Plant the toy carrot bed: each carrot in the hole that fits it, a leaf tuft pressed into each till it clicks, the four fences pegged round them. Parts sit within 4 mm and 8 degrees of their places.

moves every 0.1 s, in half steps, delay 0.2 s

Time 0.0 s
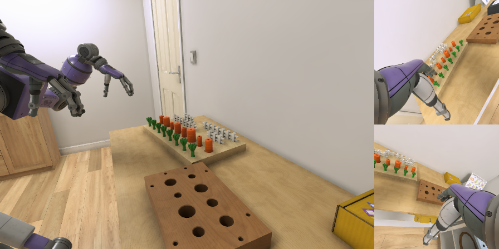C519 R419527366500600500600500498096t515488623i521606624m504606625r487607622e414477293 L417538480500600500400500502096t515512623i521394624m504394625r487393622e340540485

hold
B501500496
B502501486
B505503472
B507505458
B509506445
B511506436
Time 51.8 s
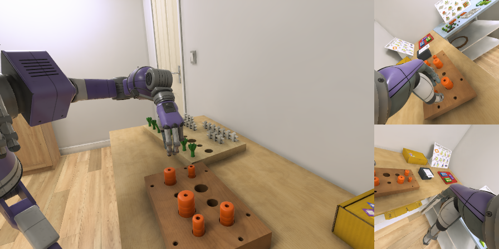C519 R422528322500600500584500445096t515488623i521606624m504606625r487607622e379477263 L484565387500600497457502590028t515474624i523432625m506432625r490460566e429529463

L491508635503460502500t500493499i500503499m500504499r500500498
L491508637503460502500t499500500i501500500m500501500r501500500
L491508635502462501500t500495499i500503500m500503499r500499500e431528502
L491508637502462501500t500503501i500500501m500498501r500500502e438518502
L492508636503460502500e450510502
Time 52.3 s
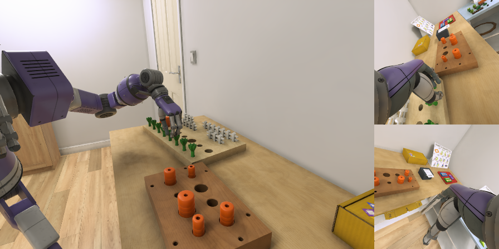C519 R422527322500600500584500445096t515488623i521606624m504606625r487607622e379477263 L481567424500600498427502569020t515470624i524434625m506436625r490460565e404548467

L492508636503460502500e460506501
L492508636503462499500e467502501
L492506636503462499500
L491506637504460500500
L493506627503462502500
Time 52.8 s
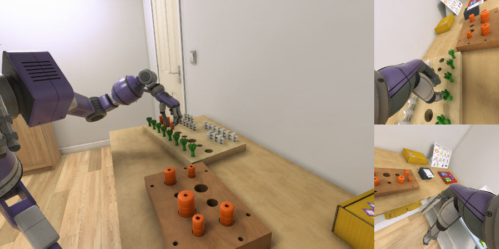C519 R422527322500600500584500445096t515488623i521606624m504606625r487607622e379478263 L479568456500600498409501542023t515472625i524434626m506434625r490460566e391551467

L495506612502468501500
L496504591503474499500
L497504566503480499500
L498502541503488499500
L501500517
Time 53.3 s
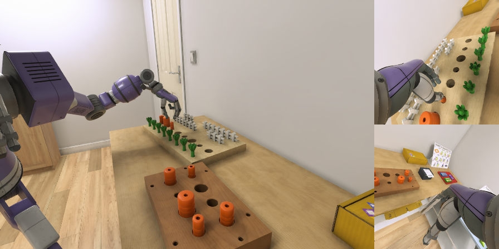C519 R422527322500600500584500445096t515488623i521606624m504606625r487607622e379477264 L476570489500600499400500510023t515472625i524434626m506434625r490460566e390549468

hold
hold
hold
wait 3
L500514500
L502530501
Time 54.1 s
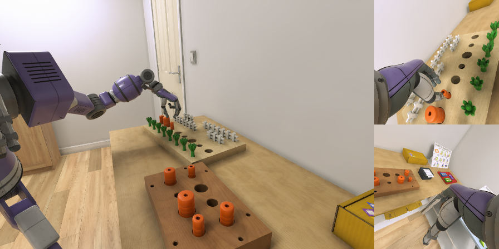C519 R422527322500600500584500445096t515488623i521606624m504606625r487607622e379477264 L476570493500600500400500507023t515472625i524434626m506434625r490460566e391549468

L502542501
L500544500t500497500i500504500m500503500
L500538500t500494500i500506500m500505500
L500530500i500506500m500505500
L500518500t500495500i500506500m500506500
